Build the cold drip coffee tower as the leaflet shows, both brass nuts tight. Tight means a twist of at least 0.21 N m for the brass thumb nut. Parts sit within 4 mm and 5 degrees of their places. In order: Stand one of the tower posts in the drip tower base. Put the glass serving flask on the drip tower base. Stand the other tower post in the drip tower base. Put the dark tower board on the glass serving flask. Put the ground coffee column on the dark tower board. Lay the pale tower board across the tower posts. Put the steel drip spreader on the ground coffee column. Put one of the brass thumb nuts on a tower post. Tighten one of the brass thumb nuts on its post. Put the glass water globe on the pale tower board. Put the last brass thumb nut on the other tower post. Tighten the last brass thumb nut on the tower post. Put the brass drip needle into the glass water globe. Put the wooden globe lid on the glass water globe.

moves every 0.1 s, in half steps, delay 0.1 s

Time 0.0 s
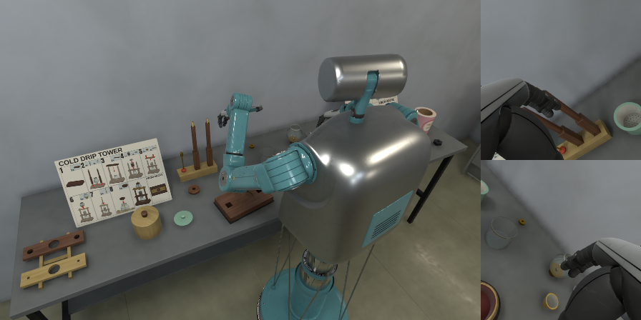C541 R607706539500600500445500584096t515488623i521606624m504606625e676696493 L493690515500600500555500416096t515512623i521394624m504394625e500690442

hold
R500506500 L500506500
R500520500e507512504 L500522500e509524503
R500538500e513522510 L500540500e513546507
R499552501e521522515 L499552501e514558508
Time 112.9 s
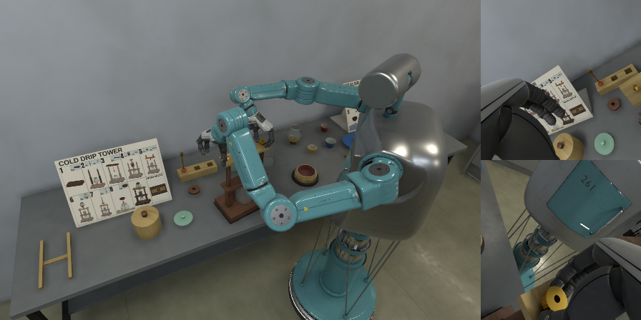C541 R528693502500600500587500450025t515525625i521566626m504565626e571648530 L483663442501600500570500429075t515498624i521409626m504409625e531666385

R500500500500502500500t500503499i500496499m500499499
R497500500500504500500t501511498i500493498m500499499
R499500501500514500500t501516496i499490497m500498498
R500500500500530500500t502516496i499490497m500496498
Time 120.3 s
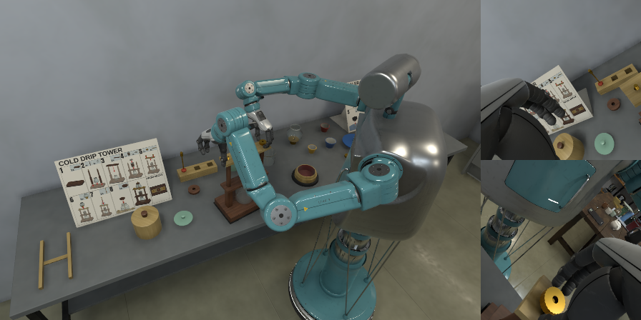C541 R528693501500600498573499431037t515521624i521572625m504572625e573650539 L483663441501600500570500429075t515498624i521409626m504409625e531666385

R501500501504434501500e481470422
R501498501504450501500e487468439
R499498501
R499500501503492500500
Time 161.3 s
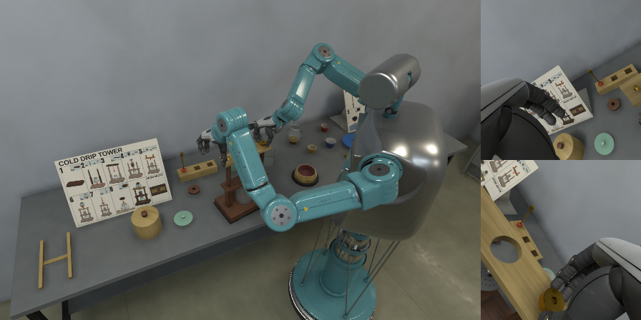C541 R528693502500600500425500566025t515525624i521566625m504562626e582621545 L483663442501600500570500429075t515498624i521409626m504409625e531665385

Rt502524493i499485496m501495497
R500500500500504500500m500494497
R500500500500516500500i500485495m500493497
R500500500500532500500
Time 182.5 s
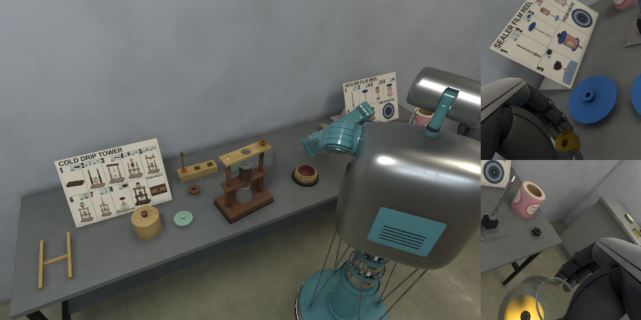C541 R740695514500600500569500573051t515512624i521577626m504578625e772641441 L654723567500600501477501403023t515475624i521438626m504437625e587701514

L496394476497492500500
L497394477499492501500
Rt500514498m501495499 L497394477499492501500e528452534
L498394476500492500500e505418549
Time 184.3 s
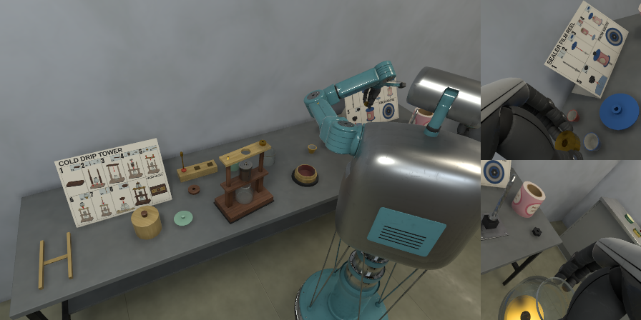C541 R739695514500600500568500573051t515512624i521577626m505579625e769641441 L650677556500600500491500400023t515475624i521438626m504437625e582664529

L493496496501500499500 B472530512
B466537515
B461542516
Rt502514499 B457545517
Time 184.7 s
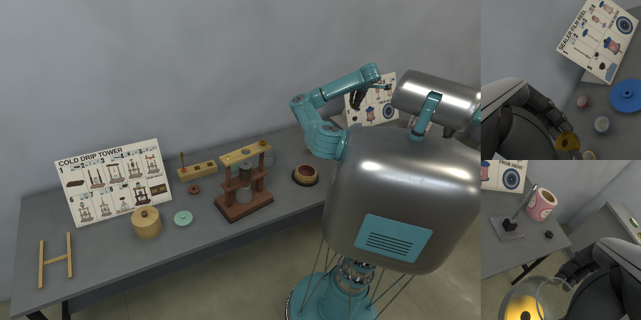C541 R717695510500600500565500576051t515512624i521577626m505579625e749640438 L627676549500600500495500400023t515475624i521438626m504437625e558664518

B456546518
B457545519
L500500500 B460542517
B464538515
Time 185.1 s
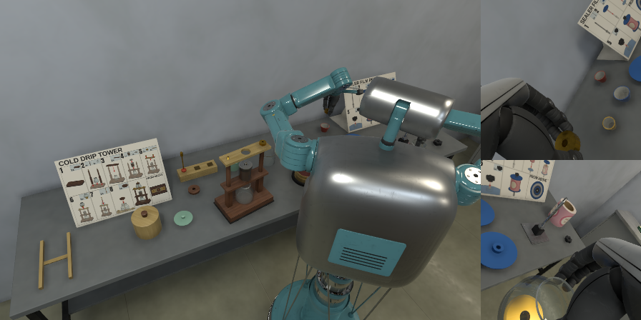C541 R686695503500600500561499579051t516512624i521577626m505578625e723640433 L594676537500600500501500400023t515475624i521438626m504437625e527664502

B469533513
B476526511
B484517507
B493508503
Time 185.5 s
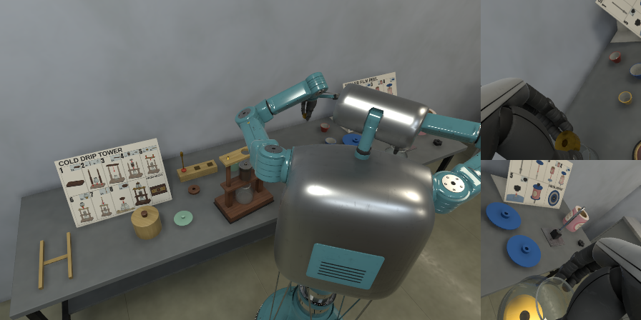C541 R666695497501600500558499581051t516512624i521577626m505578625e707640429 L572676527501600500504500400023t515475624i521438626m504437625e510664492

B496505502
B493511504
B486521507
B479532511
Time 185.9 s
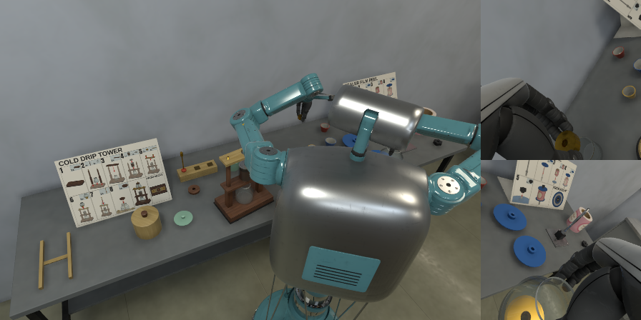C541 R663695497500600500557500582051t516512624i521577626m505578625e705641429 L570677527500600500505500400023t515475624i521438626m504437625e507664491

B473541514
B469547516
B466551517
B465552518
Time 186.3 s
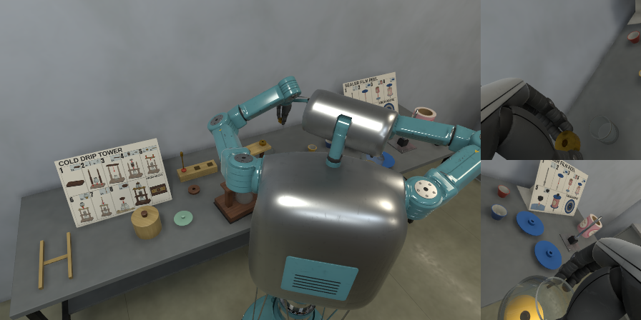C541 R640695493500600500554500584051t516512624i521577626m505578625e684640427 L545676519500600500509500400023t515475624i521438626m504437625e484664481

B465552518
B466550518
B469546516
B474540514
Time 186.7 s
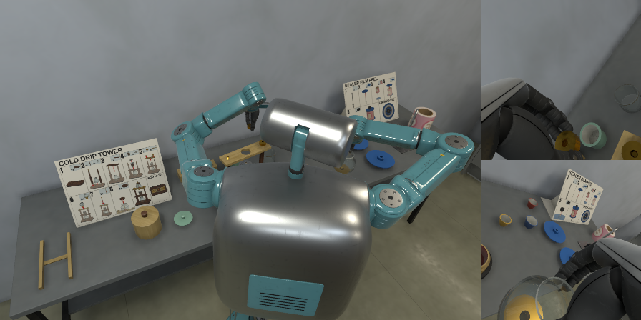C541 R605695484500600500549500587051t516512624i521577626m505578625e651640421 L508676505500600500515500401023t515475624i521438626m504437625e448664461

B479532511
B485522508
B492512504
hold
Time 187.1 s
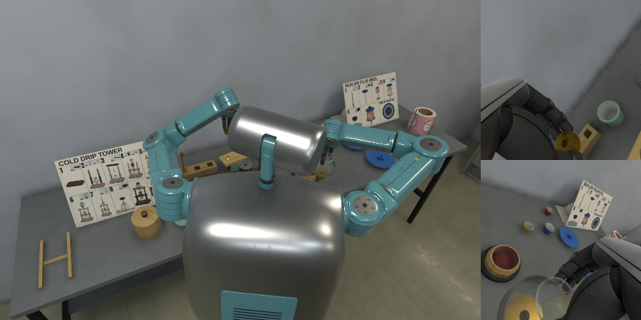C541 R588695480501600500546499589051t516512624i521577626m505578625e639640419 L491676497501600500518500402023t515475624i521438626m504437625e435664454

hold
hold
hold
hold
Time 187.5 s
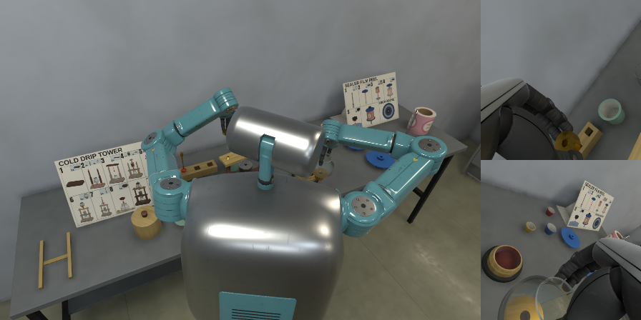C541 R588695480500600500546500589051t516512624i521577626m505578625e639640418 L491676497500600500518500402023t515475624i521438626m504437625e434664454

hold
hold
Rt500514498m500495499 L504502479500492500500e489472500
L508508455500482500500e479444499
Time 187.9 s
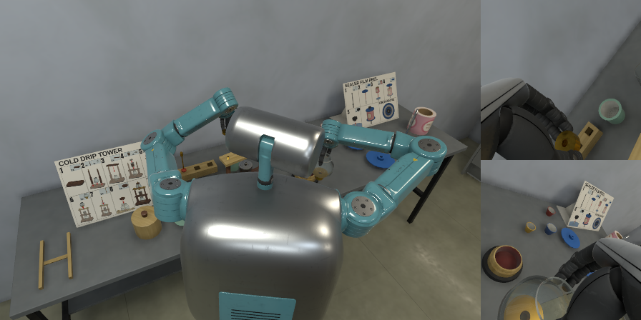C541 R588695480500600500546500589051t516512624i521577626m505578625e638641418 L491676496500600500519500402023t515475624i521438626m504437625e433662454

L511512435500474500500e482422499
L511516426500472500500e496420499
L507526436499474501500e503444500
L504538456497480500500e503472500
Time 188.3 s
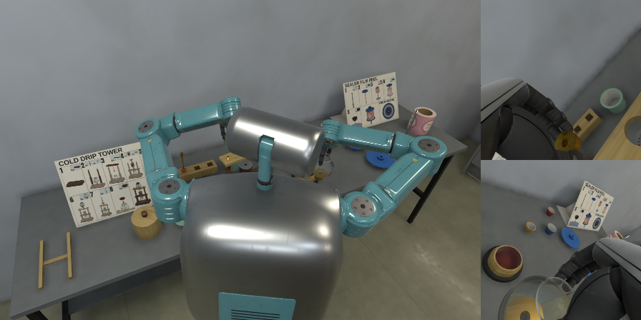C541 R588695480500600500546500589051t515512624i521577626m505578625e638640418 L493679483500600501536501407023t515475624i521438626m504437625e431648453

L503542477e503488500
L503536491e499490499
L500522497e499494499
hold
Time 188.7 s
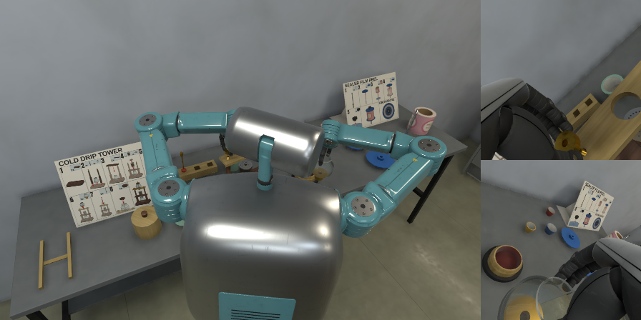C541 R588695480500600500546500589051t515512624i521577626m505578625e638641418 L493688479500600500542500409023t515475624i521438626m504437625e431646453

hold
hold
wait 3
L503500500
hold
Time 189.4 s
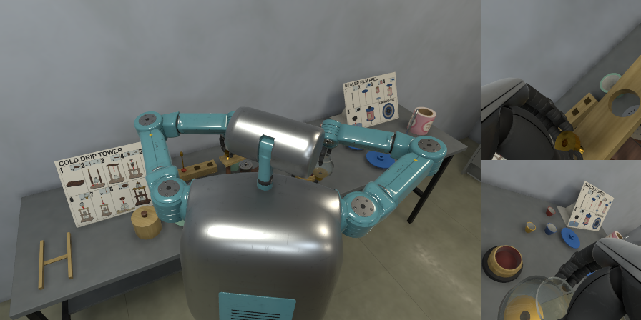C541 R588695480500600500546500589051t515512624i521577626m505578625e638641418 L493688479500600500542500409023t515475624i521438626m504437625e431646453

hold
hold
L497508500
L496518501e494496497
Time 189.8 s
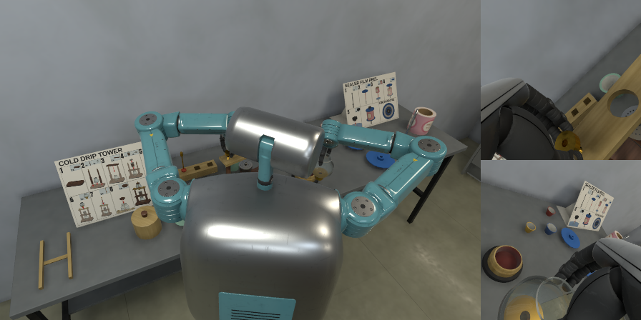C541 R588695480500600500546500589051t515512624i521577626m505578625e638641418 L494688479500600500542500409023t515475624i521438626m504437625e432646453

L496522501e494494497
L497520500e497492497
hold
L501504499
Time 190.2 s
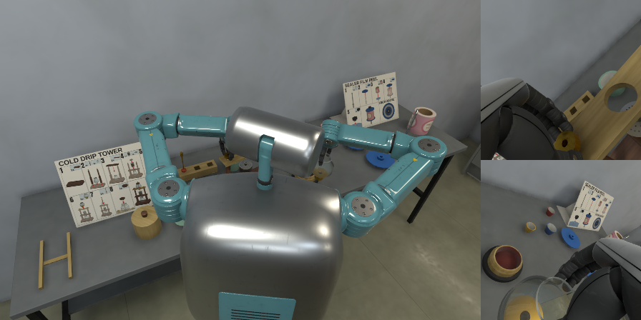C541 R588695480500600500546499589051t515512624i521577626m505578625e638640418 L493692479500600500542500409023t515475624i521438626m504437625e431645453

hold
hold
hold
L499500496500512500500e489490494
L497500494500528500500e467478485
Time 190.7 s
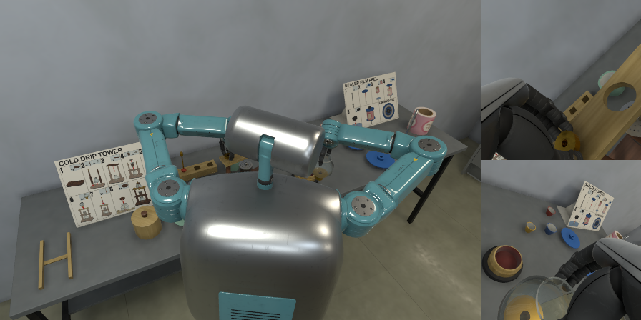C541 R588695480500600500546500589051t515512624i521577626m505578625e638640418 L493692479500600500541500409023t515475624i521438626m504437625e430644452

L497500494499560499500
L499500496499590499500
L497502497500606500500
L497500500500610500500
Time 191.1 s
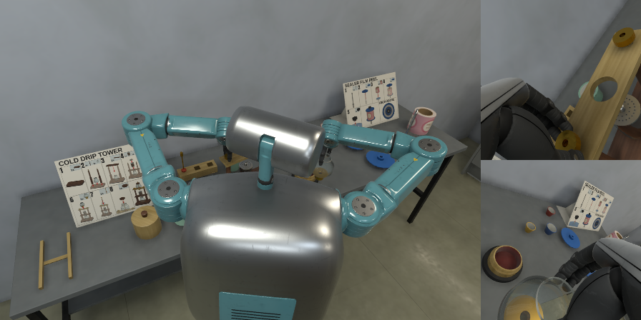C541 R588695480500600500546500589051t515512624i521577626m505578625e638640418 L493692478500600499494499400023t516475624i521438626m504437625e416644445

L497500500500608500500
L497500500501604499500
L497500500500600497500
L496500501500596497500
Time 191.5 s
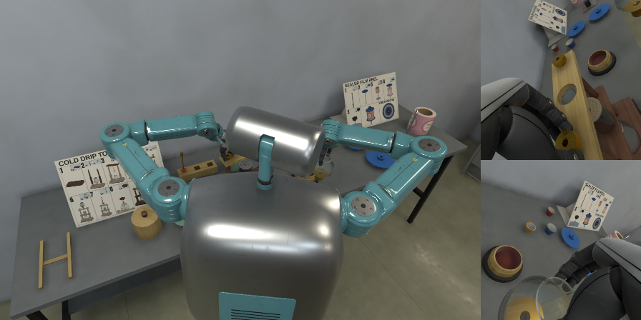C541 R588695480500600500546500589051t515512624i521577626m505578625e638640418 L493692478499600500427499432023t517475624i521438626m504437625e406648437

L497500503500598500500
L499500501500602500500
L500500500499604499500e545516539
L500500500499606499500
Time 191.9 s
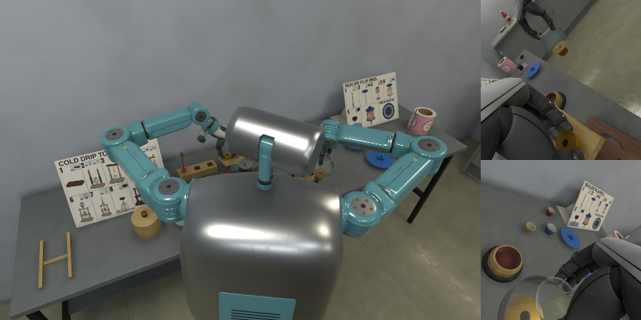C541 R588695480500600500546499589051t515512624i521577626m505578625e638640418 L493692478500600500400500496023t517475624i521438626m504437625e411652442

L500500500500608500500
L500500500500610500500e585502553
L501500501500610500500e592488549
L501500501501608501500t499487497i500510497m500503499
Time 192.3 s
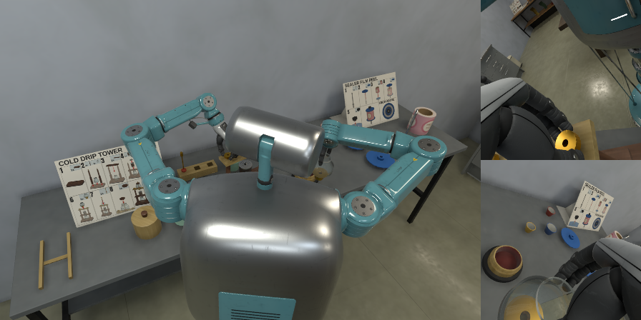C541 R588695480500600500546499589051t515512624i521577626m505578625e638640418 L493692478501600500420501560023t517475624i521438626m504437625e423653449

L500500500501608501500e595482535
L501500499501610501500e588458525
L501500501503610503500e585434516
L501500501503608503500e576422505
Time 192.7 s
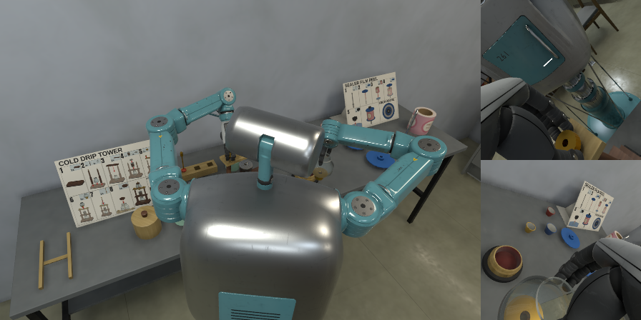C541 R588695480500600500546499589051t515512624i521577626m505578625e638640418 L493692478502600500485501599023t516475624i522438626m504437625e441649457

L500500500503608503500e565424497
L497500500501608501500e551436491
L499498501500586503500
L500500500500544503500
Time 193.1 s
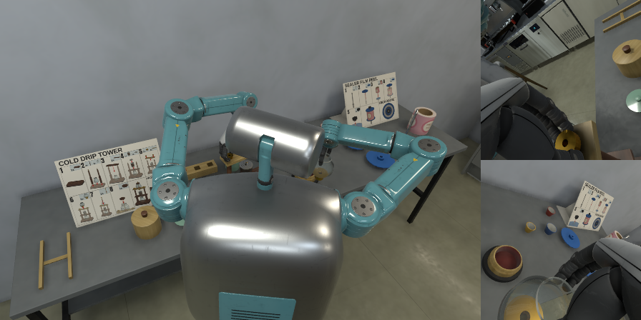C541 R588695480500600500546500589051t515512624i521577626m505578625e638640418 L493692478501600500565500576023t516475624i522438626m504437625e456633456

L500500500
Le503490497
hold
hold
